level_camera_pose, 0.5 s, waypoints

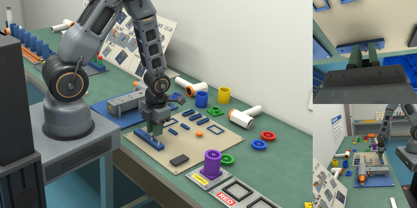R 24 737 1166, 0 100 0, 64 0 -77, 20. Base. Camera 787, 2 48 88, 100 -4 0
R506684542500600500564500423020 B500500500

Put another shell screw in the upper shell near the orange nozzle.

R506687542501600500564500423020 B500500499
